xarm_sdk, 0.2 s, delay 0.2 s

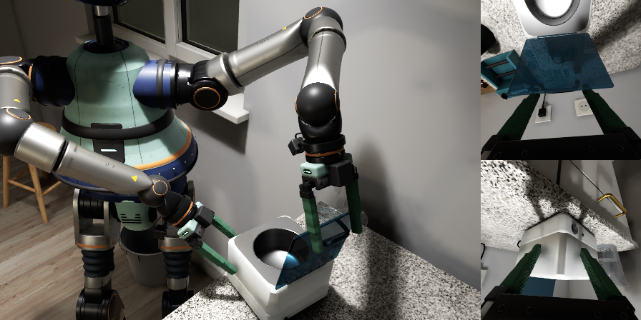R 333 306 85, 14 75 -65, -98 20 2, 74. L 465 475 276, 35 22 -91, -54 84 0, 80. Camera 977 285 771, -83 3 -56, 1 100 4
right.set_servo_cartesian([333.3, 305.5, 84.8, 178.5, 49.7, -102.7])
right.set_gripper_position(786)
left.set_servo_cartesian([465.4, 474.8, 275.6, -179.7, 24.7, -147.3])
left.set_gripper_position(850)

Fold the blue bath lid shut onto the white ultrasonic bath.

right.set_servo_cartesian([333.3, 306.1, 84.6, 178.2, 49.8, -103.0])
right.set_gripper_position(729)
left.set_servo_cartesian([465.5, 474.6, 275.6, -179.7, 24.8, -147.3])
